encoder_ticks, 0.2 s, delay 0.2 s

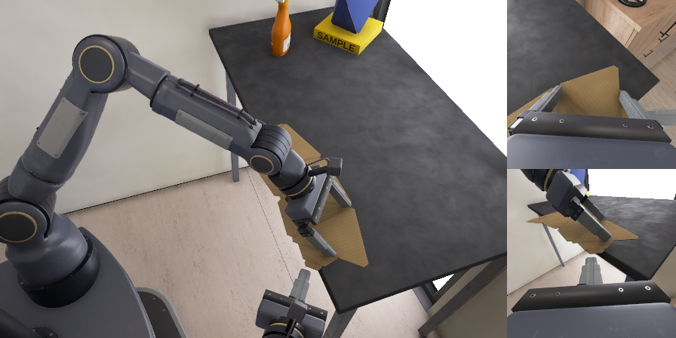R joints 6 20 -19 132 108 53 16, 466 -180 767, 75 59 -31, 62 -79 0, 0. L joints -14 49 27 81 -36 29 -3, 576 -135 793, 40 -55 -74, -81 -59 0, 110. Torso joints 278. Base. Camera 223 -389 1483, 33 53 -78, 85 -52 0
2119,2277,1835,3555,3276,2652,2226,0,1894,2603,2350,2969,1634,2374,2013,110,278,0,0,2048

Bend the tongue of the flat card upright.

2099,2257,1846,3538,3273,2618,2265,0,1892,2609,2345,2968,1631,2375,2014,110,278,0,0,2048
